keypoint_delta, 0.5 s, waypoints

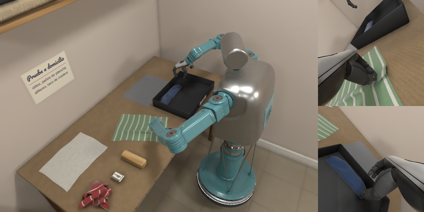R 99 1024 1429, 0 100 0, -92 0 40, 47, tips 15 16 124, 21 77 125, 4 78 125. L -62 1191 1053, -1 100 9, 2 9 -100, 0, tips 13 -42 124, 19 -49 125, 5 -48 124. Base. Camera 2006, -4 68 74, 100 6 0

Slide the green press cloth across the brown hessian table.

R500500500496500502504500498t499500500i500500500m500500500 L505502491500499498501499498t504482493i501515493m499505498 B500500500
